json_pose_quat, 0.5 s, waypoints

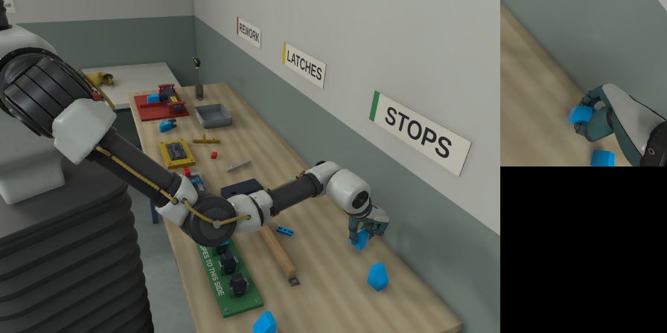R 575 -467 50, 0 -1 -100, 99 -12 0, 25, tips 15 27 124, 24 66 125, 6 67 125, -10 41 57, -22 41 52. Base. Camera -148 -798 710, 59 61 -52, 73 -69 2
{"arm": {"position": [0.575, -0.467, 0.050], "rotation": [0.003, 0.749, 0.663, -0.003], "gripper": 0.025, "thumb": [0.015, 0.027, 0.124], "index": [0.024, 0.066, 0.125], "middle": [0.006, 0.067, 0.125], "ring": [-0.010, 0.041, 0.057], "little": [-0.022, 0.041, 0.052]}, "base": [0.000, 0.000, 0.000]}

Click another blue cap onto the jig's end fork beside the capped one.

{"arm": {"position": [0.496, -0.375, 0.116], "rotation": [-0.001, 0.600, 0.800, -0.001], "gripper": 0.011, "thumb": [0.018, 0.053, 0.115], "index": [0.022, 0.052, 0.121], "middle": [0.005, 0.055, 0.120], "ring": [-0.010, 0.043, 0.056], "little": [-0.022, 0.042, 0.051]}}
